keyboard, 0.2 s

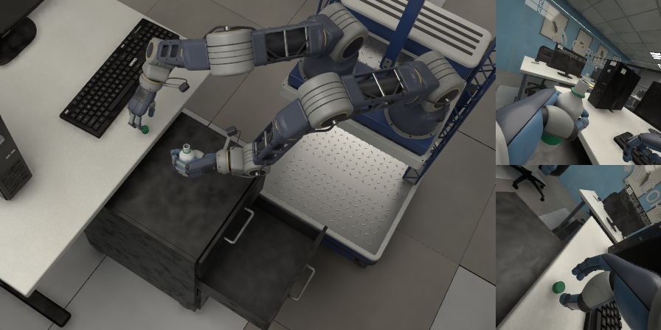R -181 1456 910, 0 100 0, -61 0 -80, 36, tips 13 15 105, 20 64 105, 5 64 105, -9 34 55. L -83 1378 761, -80 23 56, 59 9 80, 0, tips 13 -36 101, 19 -43 102, 3 -38 101, -9 -39 99. Camera 2233, 7 88 47, 100 -8 0

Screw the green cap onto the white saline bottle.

R> a1 f15 x1 L> index 1 -5 3
